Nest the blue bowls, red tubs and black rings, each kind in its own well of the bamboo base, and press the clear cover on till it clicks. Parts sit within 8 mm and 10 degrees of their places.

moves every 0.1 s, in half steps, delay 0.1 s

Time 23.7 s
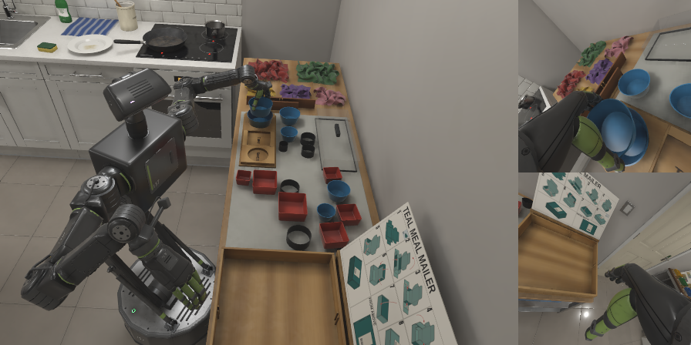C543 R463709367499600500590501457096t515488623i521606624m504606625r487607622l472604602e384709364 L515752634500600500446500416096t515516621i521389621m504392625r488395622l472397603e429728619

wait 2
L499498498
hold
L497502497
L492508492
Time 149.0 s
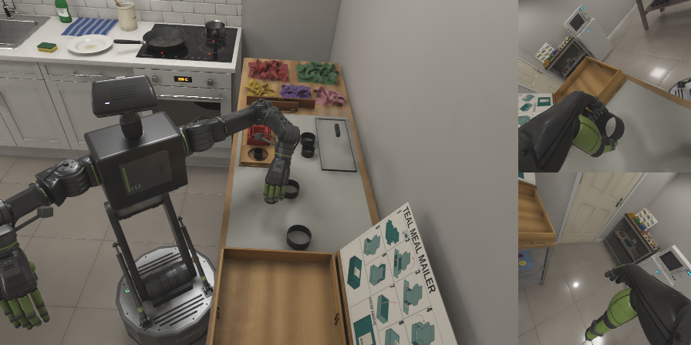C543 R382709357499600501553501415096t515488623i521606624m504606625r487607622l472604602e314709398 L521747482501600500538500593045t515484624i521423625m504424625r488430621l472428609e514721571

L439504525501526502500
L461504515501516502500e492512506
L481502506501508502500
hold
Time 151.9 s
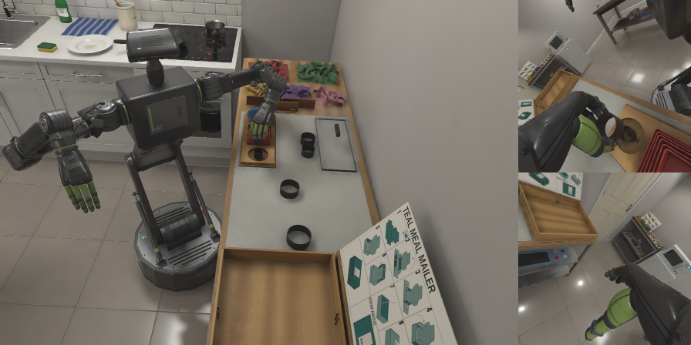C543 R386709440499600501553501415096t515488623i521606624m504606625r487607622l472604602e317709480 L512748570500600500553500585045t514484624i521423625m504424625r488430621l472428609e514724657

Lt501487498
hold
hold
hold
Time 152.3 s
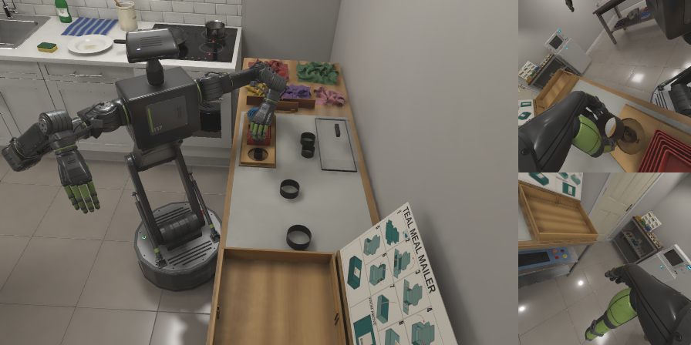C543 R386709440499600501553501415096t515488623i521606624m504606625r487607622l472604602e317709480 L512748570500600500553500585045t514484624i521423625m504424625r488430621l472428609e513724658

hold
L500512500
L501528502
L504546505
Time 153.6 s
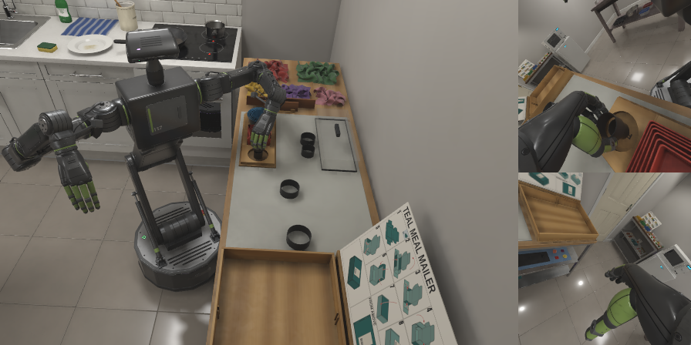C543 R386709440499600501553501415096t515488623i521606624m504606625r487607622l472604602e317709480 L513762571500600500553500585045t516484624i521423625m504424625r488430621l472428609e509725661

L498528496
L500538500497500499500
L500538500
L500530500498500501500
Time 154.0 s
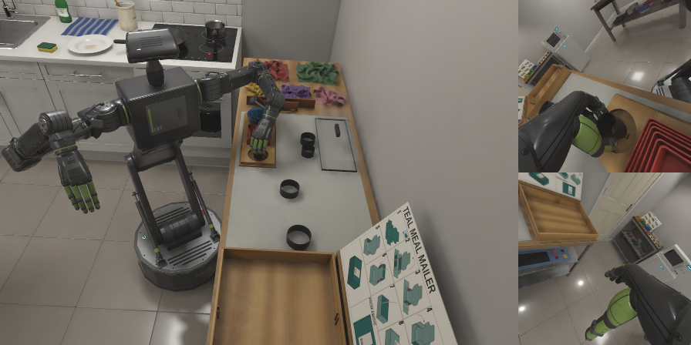C543 R386709440499600501553501415096t515488623i521606624m504606625r487607622l472604602e317709480 L512769570501600499553501585045t516484624i521423625m504424625r488430621l472428609e509725661

L500520500
L500512500
hold
hold
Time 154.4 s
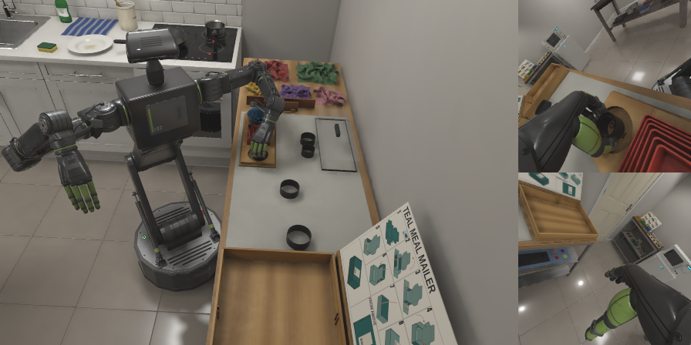C543 R386709440499600501553501415096t515488623i521606624m504606625r487607622l472604602e317709480 L513773570500600498553501585045t516484624i521423625m504424625r488430621l472428609e509725662

hold
L500500500t500493499i500504499m500503499
Lt499500500i500501500m500501500
Lt500502500i500498500m500498500r500498500l500498500
L500494500t500504500i500496500m500496500r500495500l500495500
L501482502t500509500i500489500m500488500r500485500l500486500
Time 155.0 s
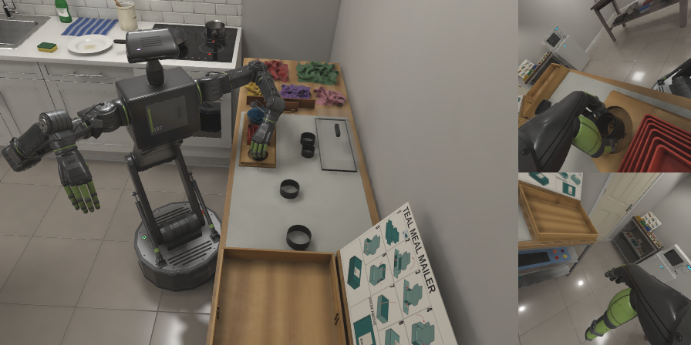C543 R386709440499600501553501415096t515488623i521606624m504606625r487607622l472604602e317709480 L513773570500600498553501585048t515486624i521422625m504424625r488430621l472427609e509725662

L503468501t500517500i500482500m500481500r500480501l500477497
L515454504t500514500i500486500m500485500r500480500l500482497e505506491
L534448507502500499500t500508500
L559460511r500494499
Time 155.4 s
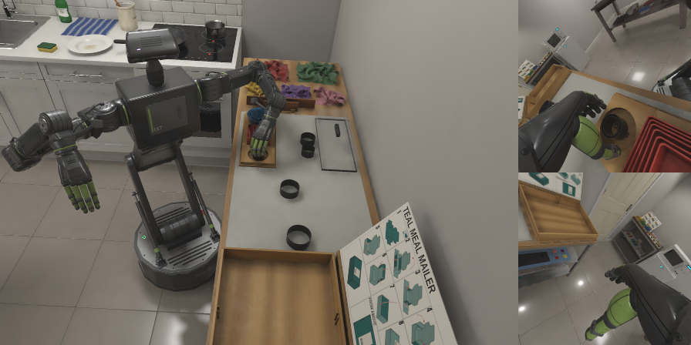C543 R385709440499600501553501415096t515488623i521606624m504606625r487607622l472604602e317709480 L514767571500600498553501585080t515501625i521406626m504406626r488410622l472405607e509725661

L580482513
L594498515503500501500
L598504518e528488475
L599504517e529490472
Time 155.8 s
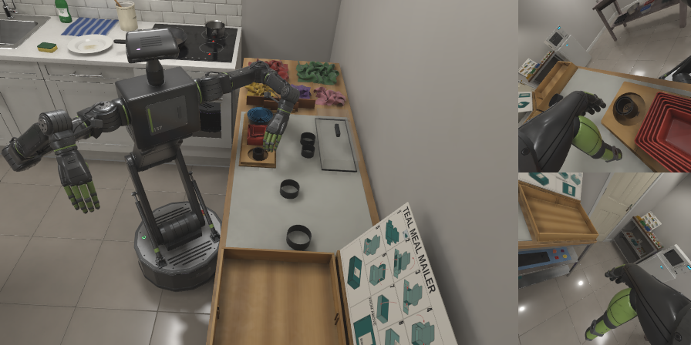C543 R385709440500600501553501415096t515488623i521606624m504606625r487607622l472604602e317709480 L530762573500600499553500585083t515503625i521404626m504404625r488404621l472403606e513723658

L599504517e530488469
L598504518
L595506517
L591510517
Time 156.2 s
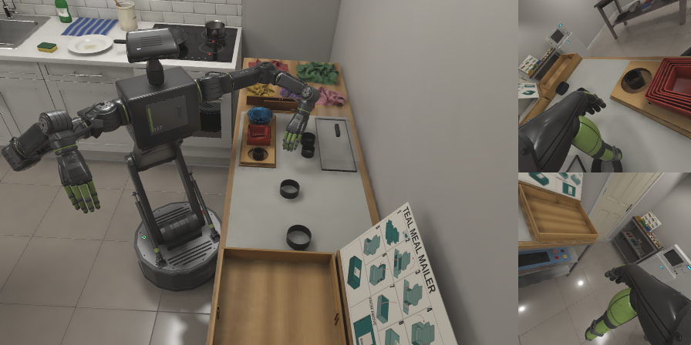C543 R386709440499600501553501415096t515488623i521606624m504606625r487607622l472604602e317708480 L552763577500600500553501585083t515503625i521404626m504404625r488404621l472403606e519720652

L583510514
L559508511
L536504506
L515502504
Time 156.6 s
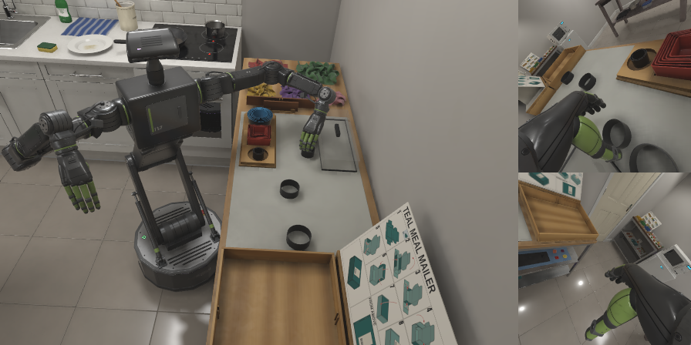C543 R386709440499600501553501415096t515488623i521606624m504606625r487607622l472604602e317708480 L569766580500600500553500585083t515503625i521404626m504404625r488404621l472403606e526715643

hold
hold
L498496501500500500500
hold
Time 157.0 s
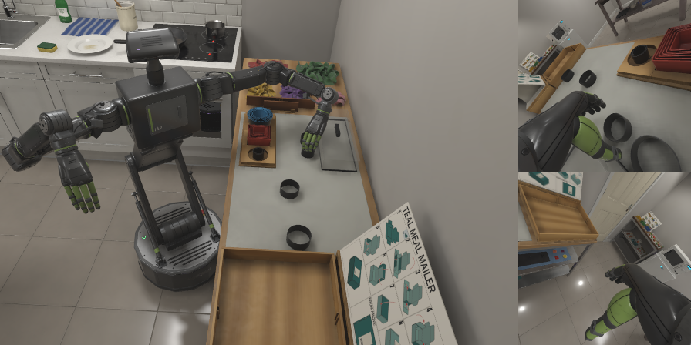C543 R386709440499600501553501415096t515488623i521606624m504606625r487607622l472604602e317708480 L571766581500600500553500585083t515503625i521404626m504404625r488404621l472403606e527715642

hold
L495510502t500496500i500504500m500505500r500506500l500504502
L493524503
L495534502t500496500i500504500m500505500r500506500l500504502
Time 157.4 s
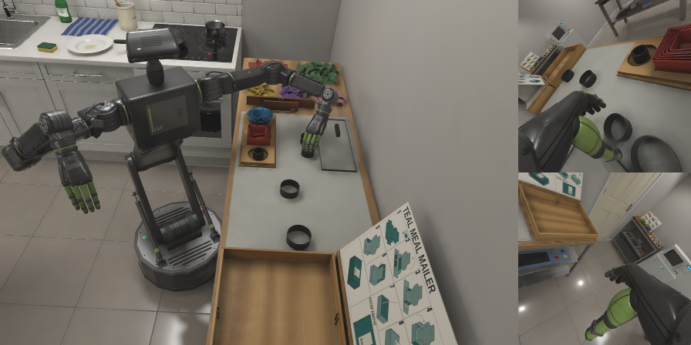C543 R386709440499600501553501415096t515488623i521606624m504606625r487607622l472604602e317708480 L571767581500600500553500585081t515502625i521405626m504405625r488405621l472404607e527715642

L498534501t500496500i500504500m500505500r500506500l500504501
L498526501t500496500i500504500m500505500r500505500l501504501
L498516501t500496500i500504500m500505500r500505500l500505501
L498506501t500496500i500505500m500505500r500505500l500502500
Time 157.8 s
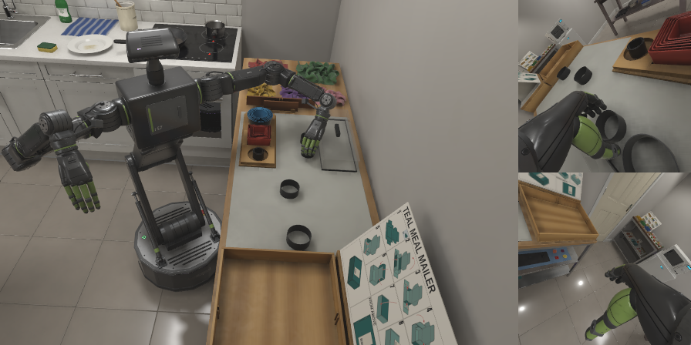C543 R386709440499600501553501415096t515488623i521606624m504606625r487607622l472604602e317708480 L570774581500600500553500585070t515496625i521411626m504412625r488413621l473412610e527715642

Lt500496500i500505500m500505500r500505500l499499499
L498498501t500496500i500505500m500505500r500505500l499497498
Lt500496500i500505500m500505500r500505500
Lt500496500i500505500m500505500r500505500l499497498
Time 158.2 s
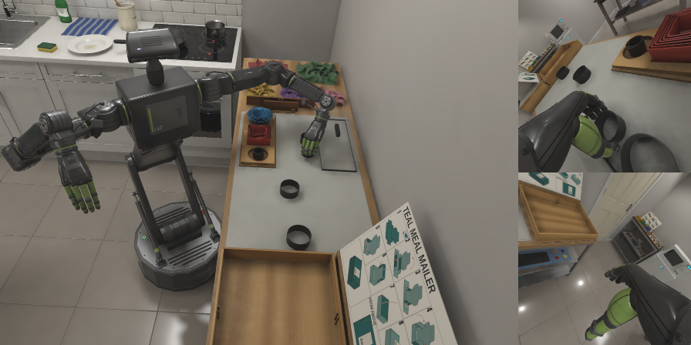C543 R386709440499600501553501415096t515488623i521606624m504606625r487607622l472604602e317708480 L570775581500600500553500585059t515492625i521417625m504418626r488419621l473418611e527715641

Lt500501500i500501500m500501500r500505500l499492498
Lt500495500i500501500r500502500
Lt500489499i500503499m500502499
Lt500485499i500506500m500503499
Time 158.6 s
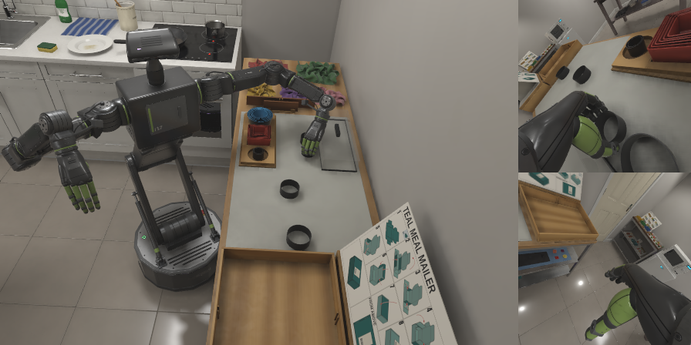C543 R386709440499600501553501415096t515488623i521606624m504606625r487607622l472604602e317708480 L570775581500600500553500585057t515492625i521419626m504420626r488425621l473412610e527715641

Lt500487499m500504499
Lt500487499i499509500m501507499r500502500
Li499509499
hold
Lt501487499
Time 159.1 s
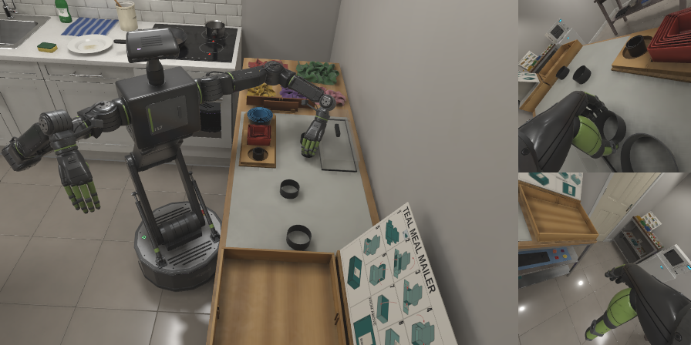C543 R386709440499600501553501415096t515488623i521606624m504606625r487607622l472604602e317708480 L570775581500600500553500585054t515489624i521419626m504420625r488426621l472410609e527715641

hold
L497494499
L496478500
L491460500
L468454497
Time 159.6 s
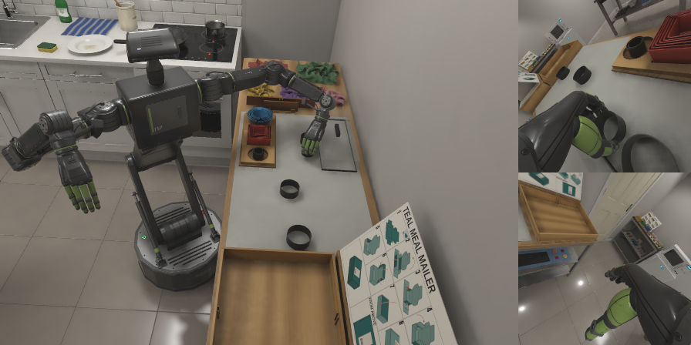C543 R386709440499600501553501415096t515488623i521606624m504606625r487607622l472604602e317708480 L570774581500600500553500585054t516489625i521419625m504420625r488426621l472410609e527715642

L441454491500496500500
L413460486500494500500e466530546
L396468482500494500500e460532548
L389476481500494500500e458532545
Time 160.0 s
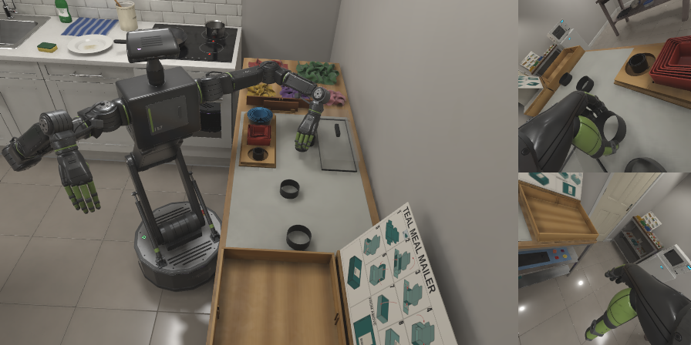C543 R386709440499600501553501415096t515488623i521606624m504606625r487607622l472604602e317709480 L559765579500600500551500586054t516489625i521419625m504420625r488426621l472410609e522718649

L386482480500492500500
L386486480500492500500
L386492480501494502500
L391496480499494503500
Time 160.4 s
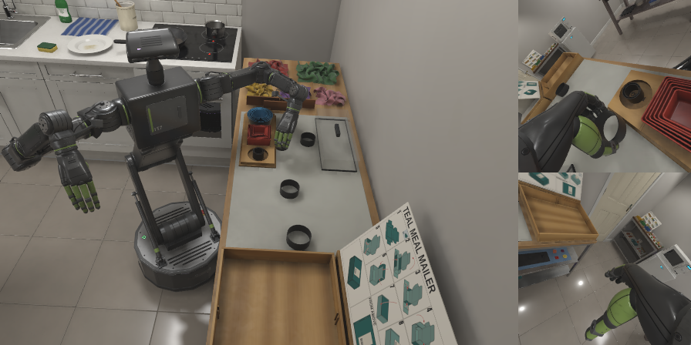C543 R386709440499600501553501415096t515488623i521606624m504606625r487607622l472604602e317709480 L535761575501600501546499589054t516489625i521419625m504420625r488426621l472410609e513724658

L401500483499494503500e479512516
L425502487e485514511
L453502492498498501500
L479502496498498501500
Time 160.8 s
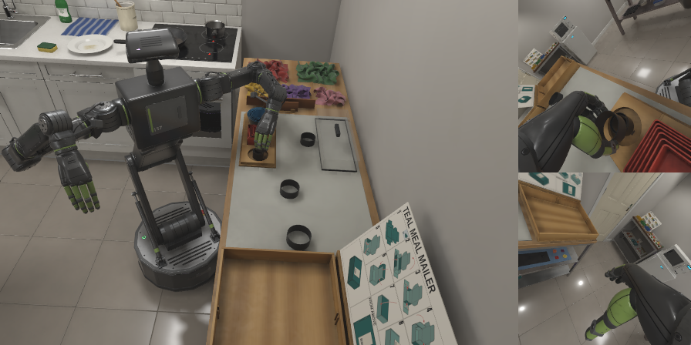C543 R385709440499600501553501415096t515488623i521606624m504606625r487607622l472604602e317709480 L514761571501600501543499590054t516489625i521419625m504420625r488426621l472410609e508726662

hold
hold
L500498500
L500500500
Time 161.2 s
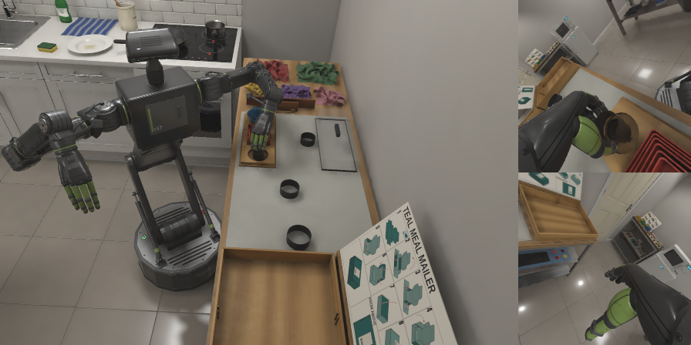C543 R386709440499600501553501415096t515488623i521606624m504606625r487607622l472604602e317708480 L512762570500600500542500591054t516489625i521419625m504420625r488426621l472410609e507726662

L502506499
L502516499
L502530499
L503540501
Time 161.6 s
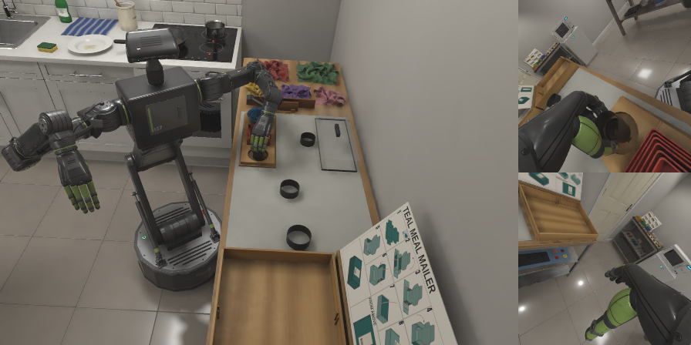C543 R386709440499600501553501415096t515488623i521606624m504606625r487607622l472604602e317708480 L512764570500600500542500591054t516489625i521419625m504420625r488426621l472410609e507726662

L501538502498500501500
L500530500
L500520500
L500510500
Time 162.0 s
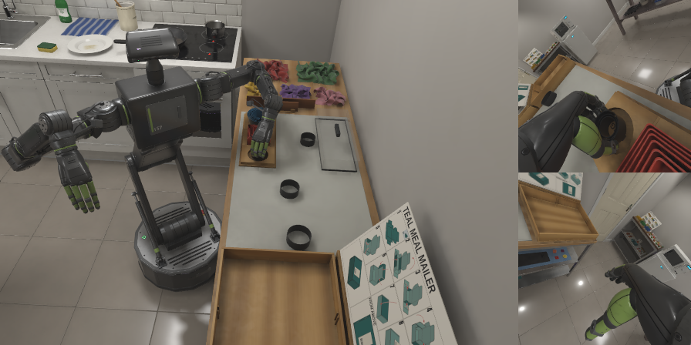C543 R386709440499600501553501415096t515488623i521606624m504606625r487607622l472604602e317708480 L512772570500600499542501591054t516489625i521419625m504420625r488426621l472410609e507725663

L500504500
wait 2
L500500500t500490499i500506499m500504499
Lt500497500i500502500m500501500
Lt500501500i500499500m500499500r500499500l500499500
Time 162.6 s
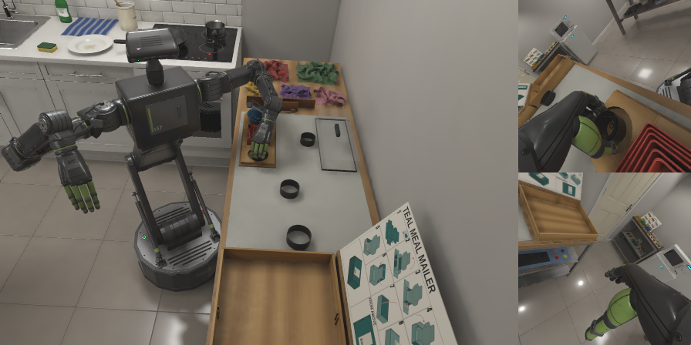C543 R385709440499600501553501415096t515488623i521606624m504606625r487607622l472604602e317708480 L512773570500600499542501591055t516490624i521419625m504420625r488426621l472410609e507725663

L500496500t500503500i500497500m500497500r500496500l500497499
L498482501t500505500i500495500m500495500r500494500l500495498
L501464502t500516500i500483500m500482500r500479501l500491496e499510498
L507450506t500516500m500482500r500478500l500489494
L517444510502498499500t500510499i500488499r500481500l500492496
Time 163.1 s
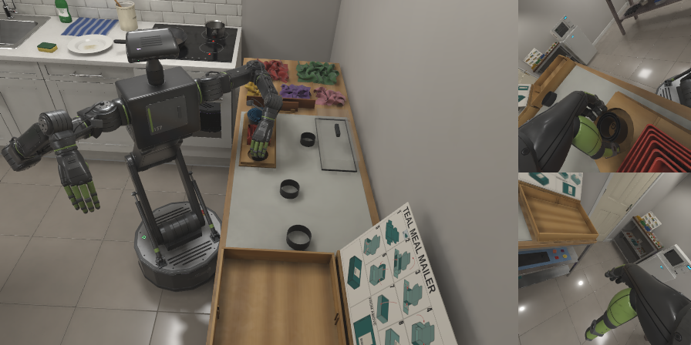C543 R386709440499600501553501415096t515488623i521606624m504606625r487607622l472604602e317709480 L512770570500600499542501591070t515497625i521411626m504412626r488417622l472406607e506726663

L543456523502496499500l499497498
L568472536501496502500i500498500
L584484546501494502500e495508502
L589490548500494500500e499508498
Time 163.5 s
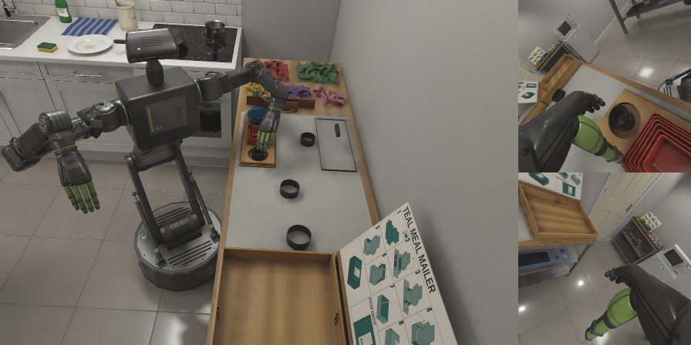C543 R385709440500600501553501415096t515488623i521606624m504606625r487607622l472604602e317709480 L521761575500600500540500592092t516507624i521399625m504399626r488399622l473402605e506726663

L592494549502494499500e507500495
L592496549502494499500e512494493
L591500547502494499500e517494488
L592504549501494497500e517492488
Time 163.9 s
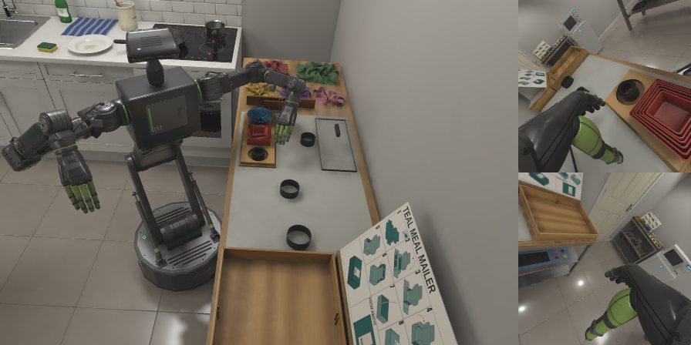C543 R386709440499600501553501415096t515488623i521606624m504606625r487607622l472604602e317709480 L541759586499600500536500593093t516507624i521399625m504399626r488399622l473403606e507727663

L591508547501494497500e523486483
L589512548502494499500e526486480
L585514544500496500500e529484476
L574518539500496500500e528488475
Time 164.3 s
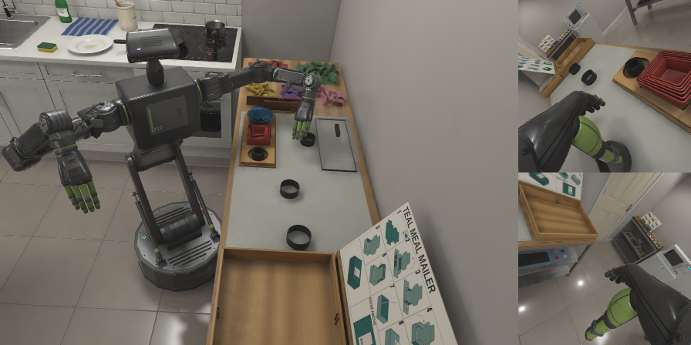C543 R386709440499600501553501415096t515488623i521606624m504606625r487607622l472604602e317709480 L560761596500600500532500595093t515507624i521399625m504399626r488399622l473403606e512724659

L551522528502496499500
L528520514
L509514505
hold
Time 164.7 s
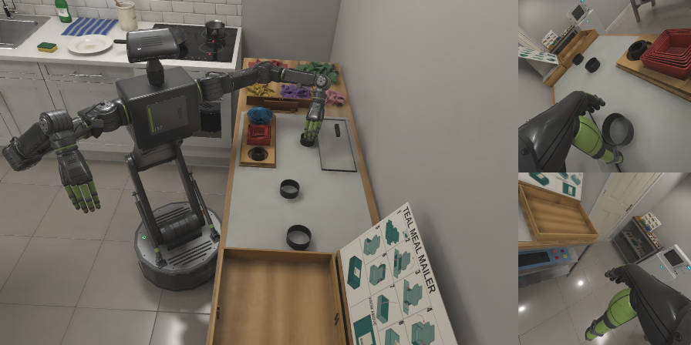C543 R386709440499600501553501415096t515488623i521606624m504606625r487607622l472604602e317709480 L572766603499600500529500596093t515507624i521399625m504399626r488399622l473403606e516722655

hold
hold
L496510500t500493501i500505500m500504500r500503499l500506502
L493522499499500498500
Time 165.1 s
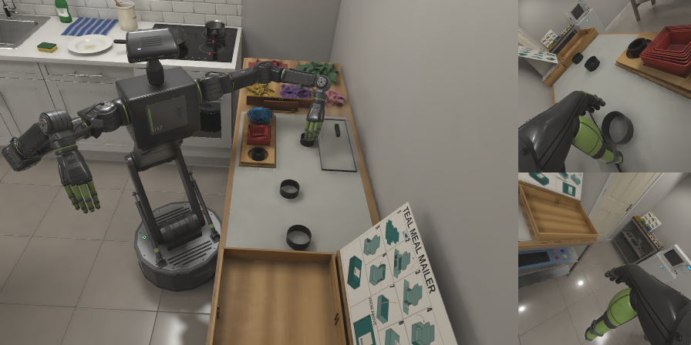C543 R386709440499600501553501415096t515488623i521606624m504606625r487607622l472604602e317709480 L573766603500600500529500596093t515507624i521399625m504399626r488399622l473403606e516722655

L495532498i500504500m500504500r500504500l500506502
L497534499t499496500i500504500m500504500r500506500l499504500
L498526501i500505500m500505500l499502500
L498516501t500497500r500505500l499500499
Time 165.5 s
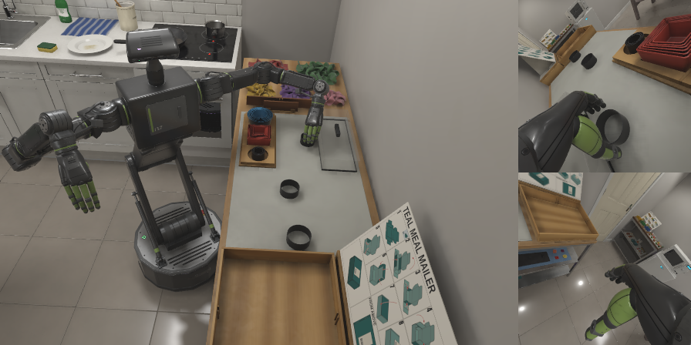C543 R386709440499600501553501415096t515488623i521606624m504606625r487607622l472604602e317709480 L572773602500600500529500596081t515500625i521405626m504404626r488404622l473414610e516723655

Lt500497500i500504500m500505500r500505500l499498499
Lt500497500i500505500m500505500r500505500l499497498
Lt500497500m500505500r499505500l499496498
Lt500497500i500505500m500505500r499505500l499492498
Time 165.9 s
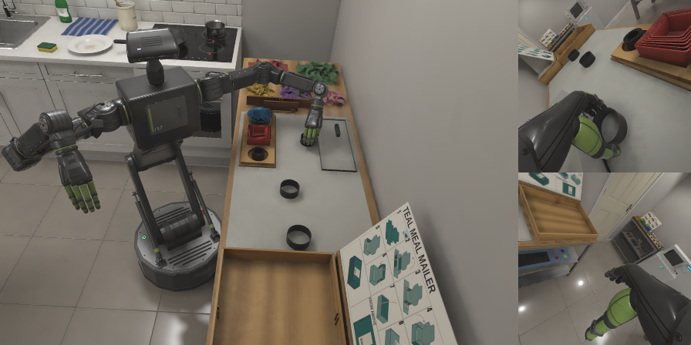C543 R386709440499600501553501415096t515488623i521606624m504606625r487607622l472604602e317709480 L572775603500600500529500596071t515496625i521410625m504410626r488411621l473418611e516723655

Lt500497500i500505500m500505500r500505500
Lt500502500i499500500m500501500r500505500
Lt500496500i500501500
Lt500490500i500503500m500501499
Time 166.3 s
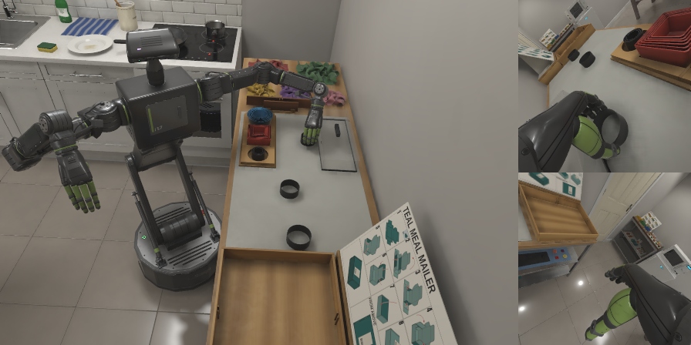C543 R386709440499600501553501415096t515488623i521606624m504606625r487607622l472604602e317709480 L572775603500600500529500596067t515496625i521414625m504414626r487417621l472411609e516723656

Lt501486500i500506500m500503499
Li500507500
Lt501488500i499508500m500506500r500501500
hold
hold
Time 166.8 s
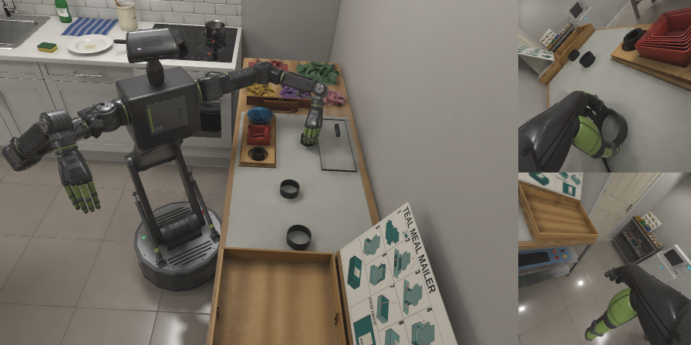C543 R386709440499600501553501415096t515488623i521606624m504606625r487607622l472604602e317709480 L572775603500600500529500596065t515493625i521414625m504413625r487418621l472410609e516723656

L497480499i500508500
L492462497
L472452486
L449452474500502500500
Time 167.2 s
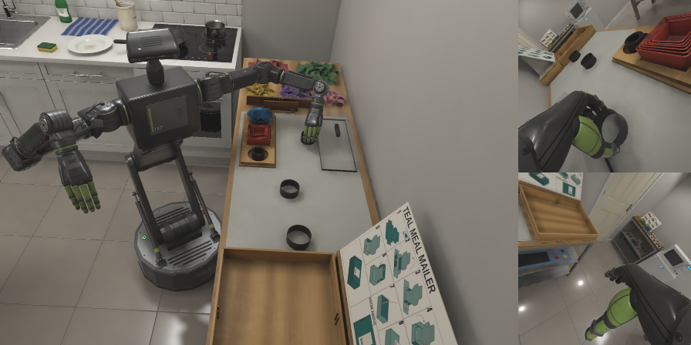C543 R386709440499600501553501415096t515488623i521606624m504606625r487607622l472604602e317709480 L571772602500600500529500596064t516494625i521414626m504414626r487419622l472410609e515723656

L427458462500506500500e475512522
L411466452500506500500e474518520
L405468448500506500500t499488499
L403468449500506500500
